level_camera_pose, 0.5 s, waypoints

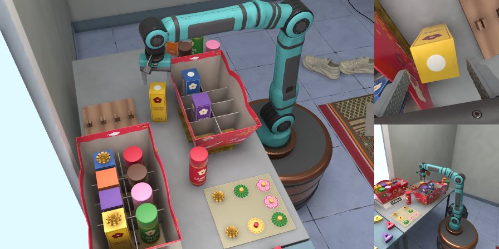R -109 995 1034, 0 100 0, -100 0 2, 78. Base. Camera 1188, 0 77 64, 100 -1 0
R473749509500600500400500502078 B500500500

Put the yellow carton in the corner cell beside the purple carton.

R473756508
